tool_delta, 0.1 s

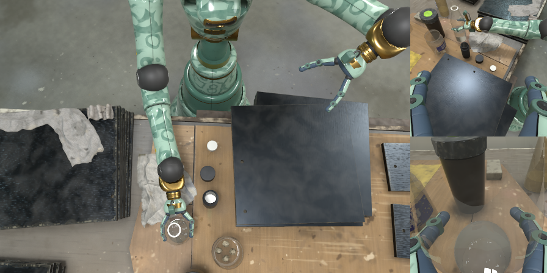R -72 868 6, 11 31 -94, -99 0 -12, 57, tips 0 -33 97, 0 35 98. L 220 580 285, -69 63 -35, -43 3 90, 83, tips 0 50 96, 0 -49 97. Camera 978, 0 95 30, 100 0 0

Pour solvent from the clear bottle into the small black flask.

R525499490501501499485t500511500i500485501 L500500500500500500500
